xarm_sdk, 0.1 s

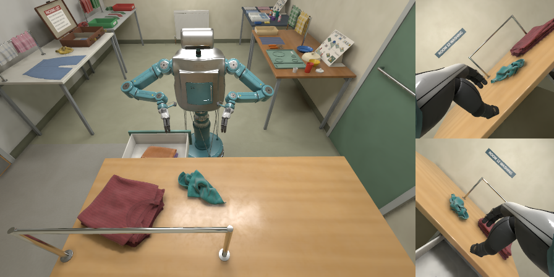R 491 -194 958, 48 10 -87, 85 18 50, 60, tips 15 9 125, 21 84 125, 4 85 125. L 490 165 957, 49 -10 -87, -85 18 -50, 60, tips 15 -9 124, 21 -84 125, 4 -84 125. Base. Camera 1382 66 1793, -70 0 -72, 0 100 -1
right.set_servo_cartesian([491.4, -193.8, 957.6, 150.3, 0.1, 102.0])
right.set_gripper_position(530)
right.move_thumb(15.3, 9.4, 124.7)
right.move_index(21.1, 83.7, 125.2)
right.move_middle(4.2, 84.7, 125.4)
left.set_servo_cartesian([489.6, 165.4, 956.5, -149.9, 0.2, -101.9])
left.set_gripper_position(531)
left.move_thumb(15.0, -9.3, 124.4)
left.move_index(20.9, -84.2, 125.2)
left.move_middle(4.2, -84.3, 125.1)
base.move(0.0, 0.0, 0.0)

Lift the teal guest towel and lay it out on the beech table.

right.set_servo_cartesian([491.8, -194.3, 957.2, 150.3, 0.0, 102.0])
right.set_gripper_position(534)
right.move_thumb(15.4, 8.5, 124.7)
right.move_index(21.2, 83.8, 125.2)
right.move_middle(4.2, 84.4, 125.3)
left.set_servo_cartesian([489.7, 164.9, 956.3, -150.0, 0.3, -101.9])
left.set_gripper_position(535)
left.move_thumb(14.8, -9.1, 124.4)
left.move_index(20.9, -84.4, 125.2)
left.move_middle(4.2, -84.4, 125.0)
base.move(12.2, 13.7, -0.4)
